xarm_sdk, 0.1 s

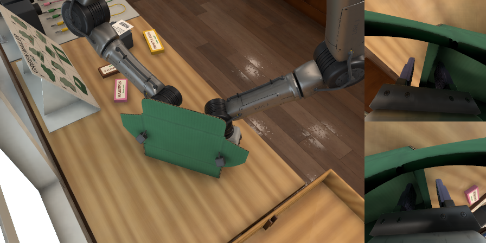R 130 -82 41, 8 -28 -96, 27 -92 29, 46. L 58 164 41, -8 29 -95, 27 -92 -30, 46. Base. Camera 551 313 858, -50 -33 -80, -57 82 2
right.set_servo_cartesian([130.2, -81.6, 40.8, 163.0, 0.2, 16.2])
right.set_gripper_position(418)
left.set_servo_cartesian([57.7, 164.1, 40.7, -162.7, -0.1, 16.2])
left.set_gripper_position(418)
base.move(0.0, 0.0, 0.0)

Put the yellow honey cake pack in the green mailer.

right.set_servo_cartesian([129.9, -81.1, 59.6, 169.9, 0.1, 16.2])
left.set_servo_cartesian([58.0, 162.8, 59.1, -169.6, -0.1, 16.2])
base.move(-0.1, -0.2, 0.0)
